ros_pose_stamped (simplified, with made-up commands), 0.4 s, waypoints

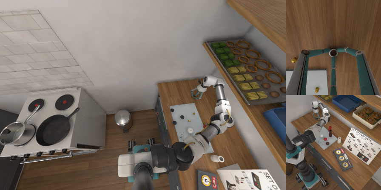R 547 -628 14, 0 0 -100, -49 -87 0, 28, tips 0 -20 199, 18 11 199, -18 11 199. Base. Camera 69 -19 1010, 48 -4 -88, -10 -100 -1
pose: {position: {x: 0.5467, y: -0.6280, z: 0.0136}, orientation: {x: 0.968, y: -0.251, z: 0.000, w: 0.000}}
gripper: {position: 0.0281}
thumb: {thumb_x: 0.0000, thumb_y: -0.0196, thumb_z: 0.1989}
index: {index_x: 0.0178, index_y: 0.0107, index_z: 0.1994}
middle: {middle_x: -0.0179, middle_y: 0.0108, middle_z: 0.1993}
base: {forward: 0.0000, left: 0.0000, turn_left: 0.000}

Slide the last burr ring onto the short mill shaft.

pose: {position: {x: 0.5453, y: -0.6248, z: 0.0424}, orientation: {x: 0.968, y: -0.251, z: 0.000, w: 0.000}}
gripper: {position: 0.0130}
thumb: {thumb_x: 0.0000, thumb_y: -0.0061, thumb_z: 0.1947}
index: {index_x: -0.0002, index_y: 0.0000, index_z: 0.1922}
middle: {middle_x: -0.0005, middle_y: 0.0004, middle_z: 0.1929}
base: {forward: -0.0001, left: 0.0000, turn_left: 0.000}
